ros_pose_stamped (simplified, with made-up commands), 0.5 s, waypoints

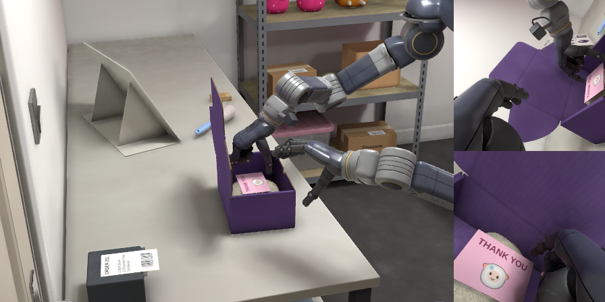R 589 -42 84, 0 0 -100, 100 1 0, 59, tips 15 -3 124, 15 98 125, 6 44 74, -10 40 66, -21 39 60. L 531 208 185, 65 -31 -69, -27 76 -60, 96, tips 15 12 123, 21 -106 124, 4 -107 125, -13 -108 121, -28 -104 102. Base. Camera 818 1370 792, -11 -90 -41, -99 13 -3
right_pose: {position: {x: 0.5894, y: -0.0416, z: 0.0842}, orientation: {x: 0.704, y: 0.710, z: 0.000, w: 0.001}}
right_gripper: {position: 0.0589}
right_thumb: {thumb_x: 0.0149, thumb_y: -0.0032, thumb_z: 0.1243}
right_index: {index_x: 0.0151, index_y: 0.0977, index_z: 0.1253}
right_middle: {middle_x: 0.0061, middle_y: 0.0437, middle_z: 0.0739}
right_ring: {ring_x: -0.0098, ring_y: 0.0399, ring_z: 0.0659}
right_little: {little_x: -0.0212, little_y: 0.0392, little_z: 0.0596}
left_pose: {position: {x: 0.5314, y: 0.2077, z: 0.1850}, orientation: {x: -0.238, y: 0.889, z: -0.255, w: 0.297}}
left_gripper: {position: 0.0960}
left_thumb: {thumb_x: 0.0153, thumb_y: 0.0123, thumb_z: 0.1226}
left_index: {index_x: 0.0210, index_y: -0.1063, index_z: 0.1240}
left_middle: {middle_x: 0.0040, middle_y: -0.1067, middle_z: 0.1248}
left_ring: {ring_x: -0.0129, ring_y: -0.1076, ring_z: 0.1210}
left_little: {little_x: -0.0282, little_y: -0.1043, little_z: 0.1023}
base: {forward: 0.0000, left: 0.0000, turn_left: 0.000}

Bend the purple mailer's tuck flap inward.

right_pose: {position: {x: 0.5691, y: -0.0415, z: 0.1631}, orientation: {x: 0.704, y: 0.710, z: -0.001, w: 0.001}}
right_gripper: {position: 0.0596}
right_thumb: {thumb_x: 0.0149, thumb_y: -0.0034, thumb_z: 0.1243}
right_index: {index_x: 0.0152, index_y: 0.0978, index_z: 0.1253}
right_middle: {middle_x: 0.0061, middle_y: 0.0437, middle_z: 0.0740}
right_ring: {ring_x: -0.0098, ring_y: 0.0398, ring_z: 0.0659}
right_little: {little_x: -0.0210, little_y: 0.0392, little_z: 0.0597}
left_pose: {position: {x: 0.5312, y: 0.2076, z: 0.1850}, orientation: {x: -0.238, y: 0.889, z: -0.255, w: 0.297}}
left_thumb: {thumb_x: 0.0153, thumb_y: 0.0121, thumb_z: 0.1227}
left_index: {index_x: 0.0210, index_y: -0.1063, index_z: 0.1243}
left_middle: {middle_x: 0.0039, middle_y: -0.1072, middle_z: 0.1250}
left_ring: {ring_x: -0.0128, ring_y: -0.1077, ring_z: 0.1210}
left_little: {little_x: -0.0281, little_y: -0.1042, little_z: 0.1027}
